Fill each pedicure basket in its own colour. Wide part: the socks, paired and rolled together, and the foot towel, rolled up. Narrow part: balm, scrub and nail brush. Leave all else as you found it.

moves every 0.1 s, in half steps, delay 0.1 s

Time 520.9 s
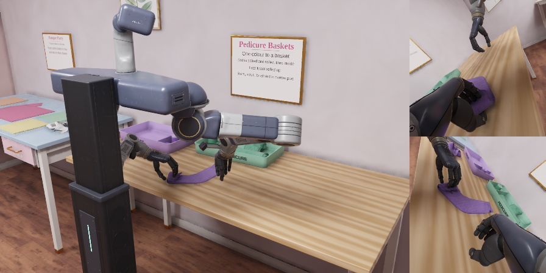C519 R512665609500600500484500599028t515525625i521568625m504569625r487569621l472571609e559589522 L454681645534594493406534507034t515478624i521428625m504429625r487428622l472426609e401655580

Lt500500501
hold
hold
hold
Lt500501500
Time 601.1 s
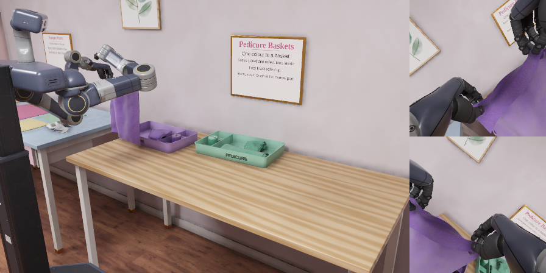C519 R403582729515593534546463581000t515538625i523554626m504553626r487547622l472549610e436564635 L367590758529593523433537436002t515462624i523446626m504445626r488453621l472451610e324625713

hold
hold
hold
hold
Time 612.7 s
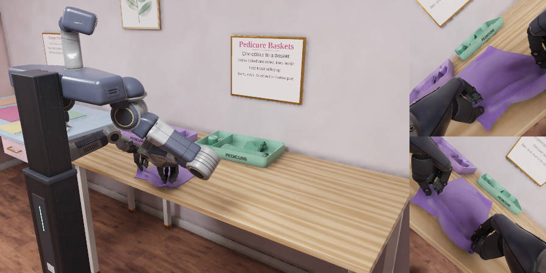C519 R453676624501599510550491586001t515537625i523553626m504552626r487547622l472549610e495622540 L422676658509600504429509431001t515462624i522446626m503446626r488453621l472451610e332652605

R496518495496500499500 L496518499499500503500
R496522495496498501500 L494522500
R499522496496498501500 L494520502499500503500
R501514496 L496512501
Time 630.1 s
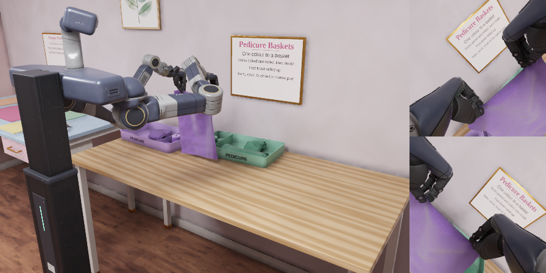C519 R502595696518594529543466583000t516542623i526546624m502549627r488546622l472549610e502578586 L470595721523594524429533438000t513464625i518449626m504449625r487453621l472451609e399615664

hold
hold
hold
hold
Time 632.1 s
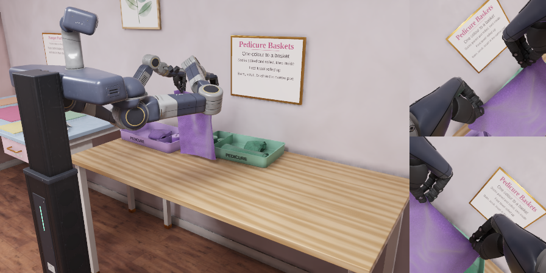C519 R502595696518594529543466583000t516542623i526546624m502549627r488546622l472549610e502578586 L470595721523594524429533438000t513464625i518449626m504449625r487453621l472451609e399615664

R497500499 L498500501
R501508504 L502508506
R507518510 L506518511
R507532510 L506532513501500497500
R504544505 L502542506
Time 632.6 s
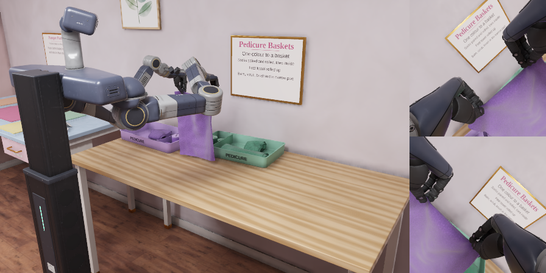C519 R502597698518594529543466584000t516542623i526546624m502549627r488546622l472549610e501579586 L471597722523594524429533438000t513464625i518449626m504449625r487453621l472451609e399616664

R490542488e505520488 L488540487
R477530467e510512478 L474530471500500500500
R467516456498500501500 L466518458498500501500
R465512455 L465512455
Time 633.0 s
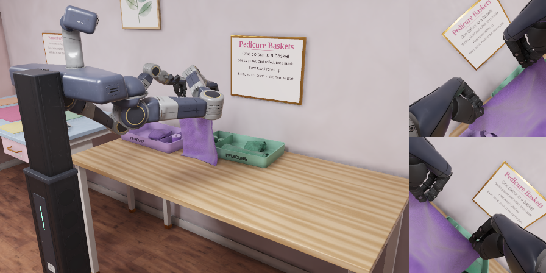C519 R501606696518594529543466583000t517542623i526546624m502549627r488546622l472549610e503583584 L469606721524594525430534438000t513464625i518449626m504449625r487453621l472451609e395623661

R463508457 L465508455499500503500
R465512457498500501500 L465512457
R468518458e507506477 L466518460
R466524460497500503500 L467524462496500501500
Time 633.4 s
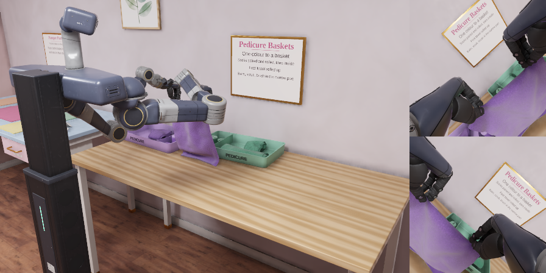C519 R494608686518594528544467584000t517542623i526546624m502549627r488546622l472549610e505586578 L462608711523594524429533438000t513464625i518449626m504449625r487453621l472451609e392630657

R469528462 L469528462497500503500
R469532464496500501500 L469532464497500503500
R470532465496500501500 L469532464
R470532465497500503500 L469532464497500503500
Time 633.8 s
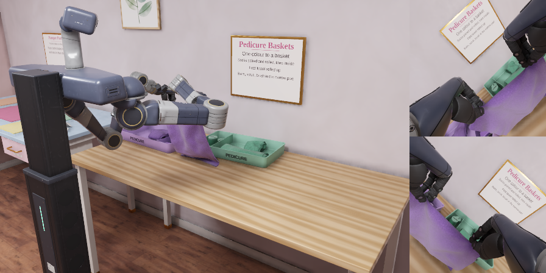C519 R488614679516595527544469584000t517542623i526546624m502549627r488546622l472549610e506589574 L456614704522595523429531437000t513464625i518449626m504449625r487453621l472451609e387637651

R472532465e503512482 L472534465497500503500
R472536465496500501500e501514485 L475536466497500503500
R473536467496500501500e500518487 L473538467
R471538467497500503500 L473538469496500501500
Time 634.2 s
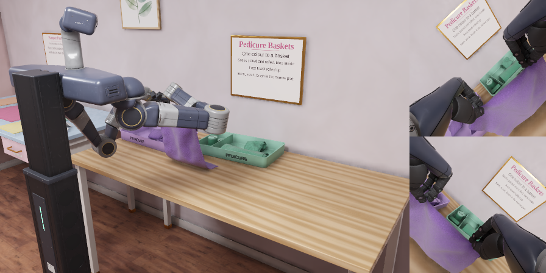C519 R481622670515596525544471585000t517542623i526546624m502549627r488546622l472549610e506593570 L449623695520596520429529436000t513464625i518449626m504449625r487453621l472451609e381643645

R473538469497500503500 L473538469496500501500
R473538469496500501500 L473536469497500503500
R473536467496500501500 L473536467497500503500
R473536467497500503500 L473538467497500503500
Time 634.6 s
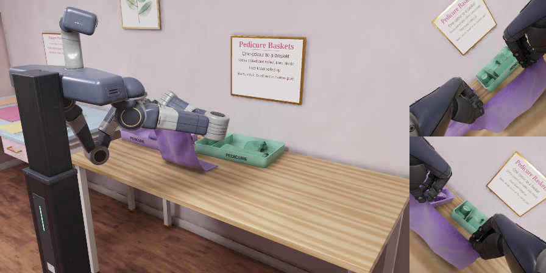C519 R476631663513597522545474585000t517542623i526546624m502549627r488546622l472549610e506598567 L444631688519596518428526436000t513464625i518449626m504449625r487453621l472451609e373649638

R473538469497500503500e496520487 L473538469497500503500
R473538469496500501500e496518489 L475538468497500503500
R473538467496500501500e496520487 L475538468
R473538467497500503500e495522485 L473538469497500503500
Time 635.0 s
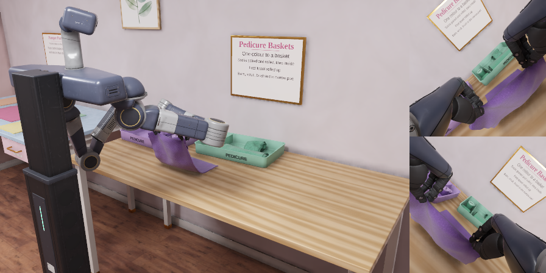C519 R470639656512597520545477586000t517542623i526546624m502549627r488546622l472549610e505603564 L439639681517597516428523435000t513464625i518449626m504449625r487453621l472451609e365653631

R473538469497500503500 L473538469497500503500
R473538469495500504500 L473538469497500503500
R475538468 L473538469495502504500
R475538468496500501500 L475538466
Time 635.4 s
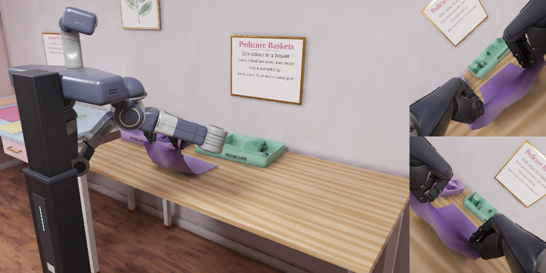C519 R465648649509598518546480587000t517542623i526546624m502549627r488546622l472549610e503608561 L433648674515598514427521434000t513464625i518449626m504449625r487453621l472451609e355655623

R473538469495500504500 L475538468497500503500
R473538469495500504500e494514489 L473538469495500504500
R473538469 L473538469
R473538469496500501500 L475540468497500503500
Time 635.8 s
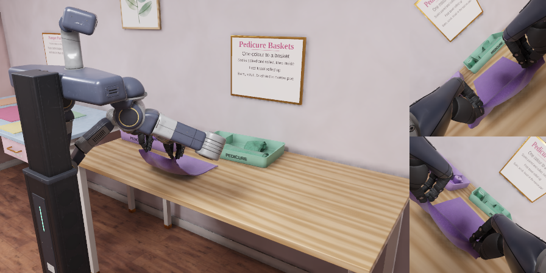C519 R459657642507599515546484587000t517542623i526546624m502549627r488546622l472549610e501613558 L428657667513599511427517434000t513464625i518449626m504449625r487453621l472451609e346655615

R475538466495500504500 L473538469495500504500
R475538466495500504500 L473536467495500504500
R473536467495500504500 L473536467495500504500t504473489
R473534467493500504500 L475536466495500504500
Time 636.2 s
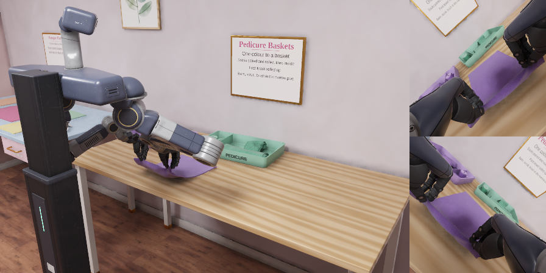C519 R455664636505599512547487587000t517542623i526546624m502549627r488546622l472549610e499617554 L423664661511599508426513434000t513464625i518449626m504449625r487453621l472451609e336653607

R476530472495500504500e496508495 L476532472495500504500
R480526477497500503500 L480526477497500503500
R484520482497500503500 L484520482497500503500
R489514485496500501500 L487514485
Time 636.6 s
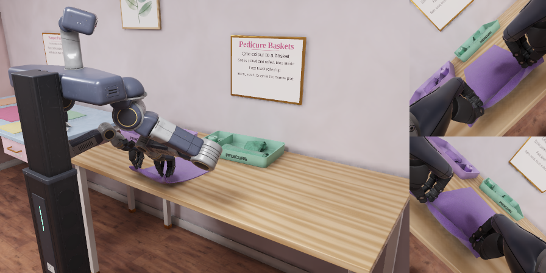C519 R449672629502600509547491588000t517542623i526546624m502548627r488546622l472549610e498620553 L417672654508600504426509433000t513464625i518449626m504450625r487453621l472451609e328650602

R493506492498500501500 L493506492
R497502497
hold
hold
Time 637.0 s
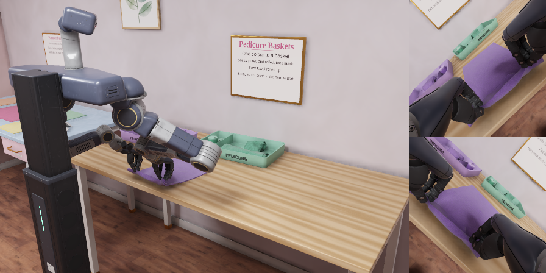C519 R447674627501600507547493588000t517542623i526546624m502549627r488546622l472549610e497620552 L416674652507600503426507433000t513464625i518449626m504450625r487453621l472451609e326649601

hold
R500498500498500501500 L501498502498500501500
R503496503497500503500 L503496503495500504500
R506496506494502506500 L507496508494502506500
R509496508492504507500 L510494512492502507500
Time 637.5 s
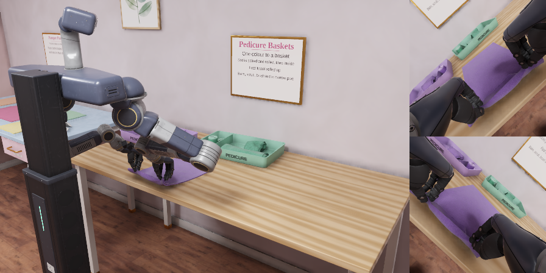C519 R448674627501600506547494588000t517542623i526546624m502548627r488546622l472549610e498620552 L416674652506600502426506433000t513464625i518449626m504450625r487453621l472451609e328650602

R509496508490502507500 L510494512490502507500
R508496506492502507500 L509492510490504507500
R506496506492502507500 L509492510492504507500
R507496508492504507500 L510494512492502507500
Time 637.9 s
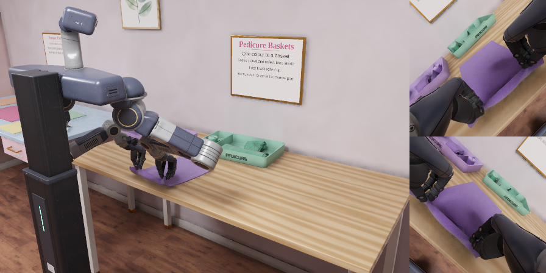C519 R450673629495600499549503587000t517542623i526546624m502548627r488546622l472549610e498619553 L419673655500600495424497435000t513465625i518449626m504450625r487453621l472451609e336653607

R509496508492504507500 L510496512490502507500
R509498508492502507500 L510498512490504507500
R509500508492502507500 L510500512492504509500
R509500508492504507500 L512500511492502509500
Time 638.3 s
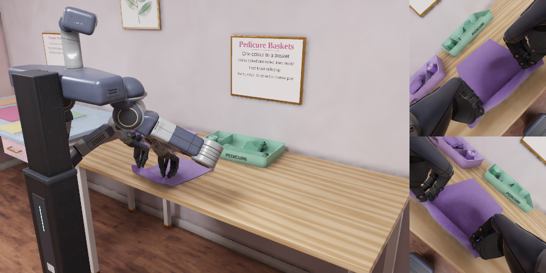C519 R452673631489599493550512586000t517542623i526546624m502548627r488546622l472549610e499618554 L421672657495599488423488437000t513465625i518449625m504450625r487453621l472451609e344655614

R509500510492504507500 L512500513492502507500
R507500510492502507500 L512500513492504507500
R509502510492502507500e504490511 L512502513492504507500
R509504510492504509500e504492511 L512506513490504507500
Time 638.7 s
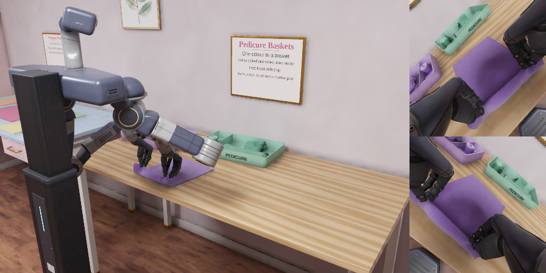C519 R453673633484598487551520583000t517542623i526546624m502548627r488546622l472549610e499618556 L424672660488598482423479440000t513465625i518449625m504450625r487453621l472451609e352655620

R509508510492504509500 L513510515492504509500
R512510511492504507500 L516510516492504509500
R512510511492504507500 L518512517492504507500
R512512511492504507500 L516514516492504507500
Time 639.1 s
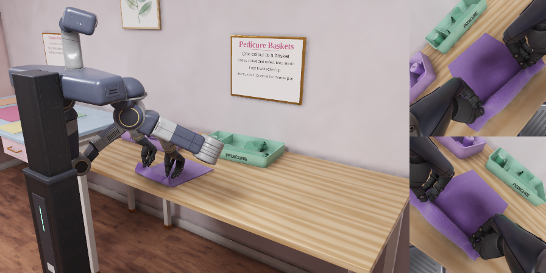C519 R456675635477596481552528580000t517542623i526546624m502548627r488546622l472549610e499617559 L427674663481595476423471444000t513465625i518449625m504450625r487453621l472451609e358655625

R510514512494504506500 L512516513494504506500
R509514510495504506500 L512518511497504503500
R508512506497504505500 L509514508499502503500
R506510505 L504510505499502503500
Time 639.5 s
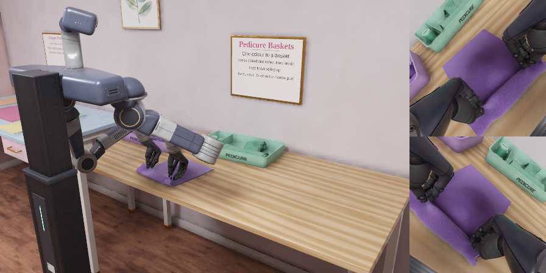C519 R458677637473593477553535577000t517542623i526546624m502548627r488546622l472549610e499617560 L430677666477593472423464448000t514465625i518449625m504450625r487453621l472451609e363654630

R501504502498502501500
R498500501 L500502500
hold
hold
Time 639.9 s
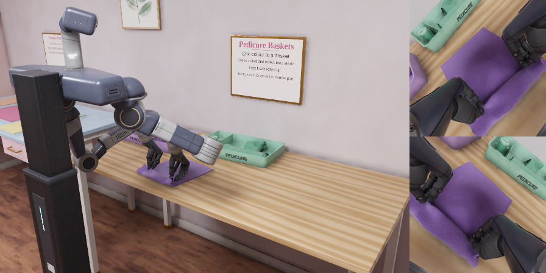C519 R459679638470592476554537576000t517542623i526546624m502548627r488546622l472549610e499618561 L431679667475592471422463449000t514465625i518449625m504450625r487453621l472451609e364653630

L497498499
hold
Ri494490495m503492495r500501500
R500498500501500502500t500509496i495495498m502498498r499504500l499505500 L500496500498500501500t503481493i503508497m500499499r500495501l499495501
R500498500499500503500t499495500i496508501m501510499r499514501l499512501 L501494502497500503500t502497497i503492501m500489500r499486501l498485501
Rt498484501i496518501m501515499r500516500l500518500 Lt501509499i502488500m500488500r499482501l499480501
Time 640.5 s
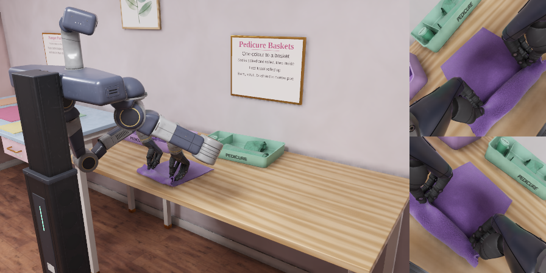C519 R459679638470592476553537576000t517542623i526547625m503549627r488547622l472550610e499618561 L431679667475592471422463449000t514465625i518449625m504450625r487452621l472450609e364653631

Rt498481502i498518500m501518499r500519501l500514500 L500498500t501511500i500482501m500486501r500487500l501483499
Rt499484502i498519498m502516499r501511499l500510499 Lt500512501i500483499m500489501r501491499l502493499
Rt500494501i498515497m501511499l501506499 Lt500505501i501491499m500493501r501494499l501497499
Ri498511497m501506499 Lt500501500
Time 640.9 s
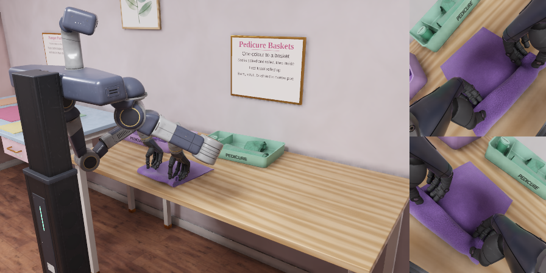C519 R459679638469592475553538576026t515526624i522565625m504568625r487567622l471567610e499618561 L431679667474592470423461449025t515474624i521434626m504435625r487435622l472431609e365653632

Rt500501500r500501500
Rt500501500i498504500m501499500
Ri498501501m501497500
Ri499500502m501495500
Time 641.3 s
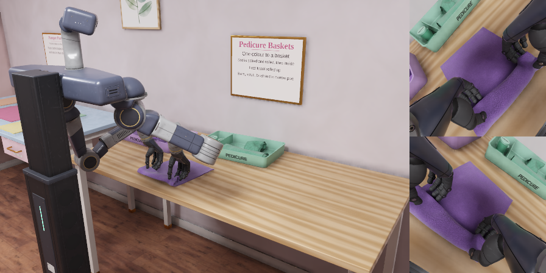C519 R459679638469592475553538576035t515525625i521574623m504575625r488569621l473571609e499618561 L431679667474592470423461449028t515475624i521431625m504432625r487431621l472430609e365653632

Ri499499502m501494500
Ri499498502m501493500
Rm501493500
R498494501502500499500i499499502m501493499 L497494499501500497500
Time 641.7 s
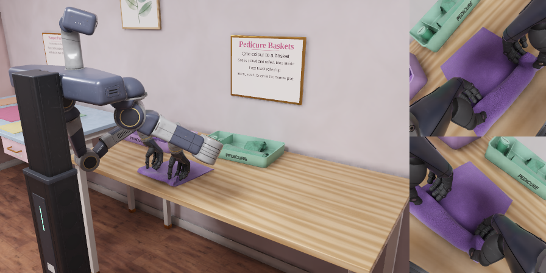C519 R459679638469592475553538576031t515525625i520570625m504572626r488569621l473571609e499618561 L431679667474592470423461449028t515475624i521431625m504432625r487431621l472430609e365653632

R500486500505500496500 L500488500505500494500
R500480500508500491500i500501501m501495498 L501482502508500491500
R500476500509500489500m501495498e506486500 L500478500510500491500
R497478497509500489500 L497482497509500489500
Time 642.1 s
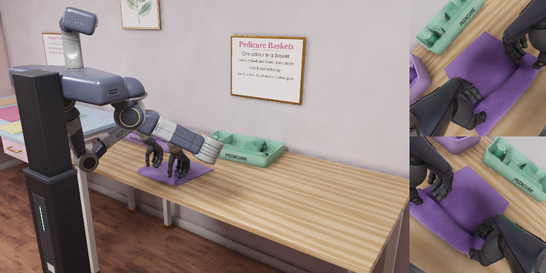C519 R460676639473594479554533577028t515525625i521568626m504569626r488569621l473571609e499617560 L432676668478594474421467448028t515475624i521431625m504432625r487431621l472430609e364653631

R493486492511500488500m501496498 L491486492511500488500
R488492489511500488500m501496498 L486490488511500488500
R486492488511500488500 L485492486511500488500
R485492486511500488500 L486494488511500488500
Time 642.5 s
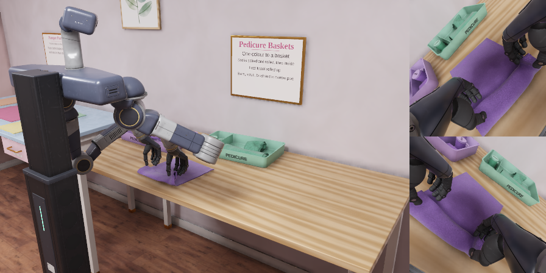C519 R459673637481597487557522579027t515525625i521567626m504568625r488569621l473571609e499616559 L430673666486597481419478446028t515475624i521431625m504432625r487431621l472430609e359654627

R485492486511500488500i500504500 L486494488511500488500
R486494488511500488500 L485494486511500488500
R484494488511500488500 L485492486511500488500
R486494488509500489500 L488494487512500490500
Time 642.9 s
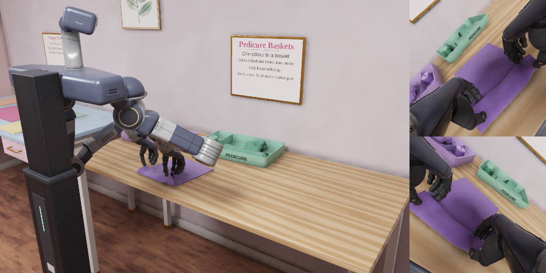C519 R456672635490599495558510581027t515525625i521567625m504568625r488569621l473571609e499618557 L428672664495599490417490444028t515475624i521431625m504432625r487431621l472430609e352655620

R488494489508500491500i499504501 L488494489510500491500
R491496492506500494500 L491496492506500494500
R494498494505500494500i499505501m500497499 L492498494505500494500
R494498495503500497500
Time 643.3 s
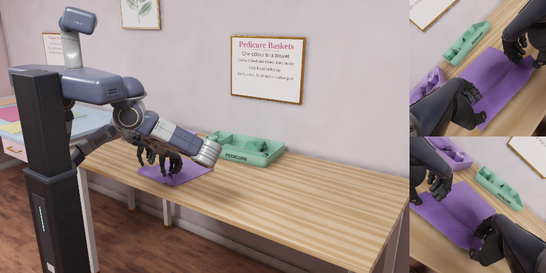C519 R454671633496600501559501581028t515525625i521568625m504568625r488569621l473571609e498619556 L426671662501600496417499444028t515475624i521431625m504432625r487431621l472430609e346655614

hold
Rm500497498
hold
hold
Ri500503500 L497498499
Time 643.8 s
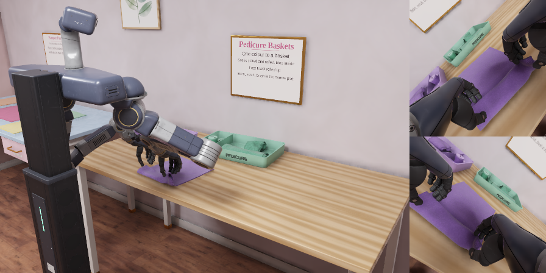C519 R454671633497600502559500581028t515525625i521569626m504568624r488569621l473571609e498620556 L426671662502600497417500444028t515475624i521431625m504432625r487431621l472430609e344655613

Rm501499500
Ri501500500
Ri500499500m500501501
R497500499501498497500i500498500m500501501 L497500499502498499500
R496502499505498496500i500498500e503496503 L495502497505498496500
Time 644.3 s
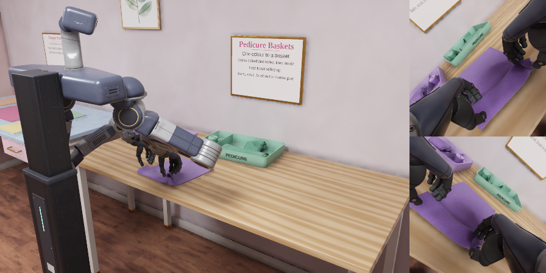C519 R454671633497600502559500581029t515525625i521572626m505566624r488569621l473571609e498620556 L426671662502600497417500444028t515475624i521431625m504432625r487431621l472430609e344655613

R493506498506498494500i500497500m500502501 L490506495508498493500
R491508497508496491500 L487508494510496491500
R491508499510496491500 L487508494510496491500
R491508499510496491500 L486508494510496491500
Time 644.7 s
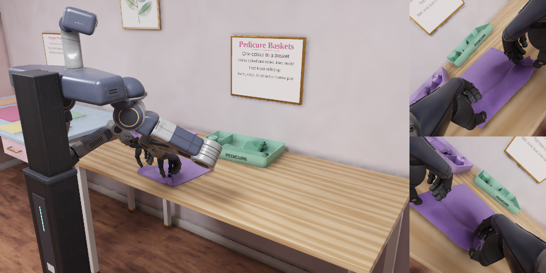C519 R453672633501600506557494582028t515525625i521569626m504568625r488569621l473571609e498620557 L425672662507600502418507443028t515475624i521431625m504432625r487431621l472430609e339654609

R491510499510496491500 L486508494510496491500
R491510497509496489500 L487508494510496491500
R491512499509496489500 L487512494510496491500
R491518499510496491500 L488518495512496490500
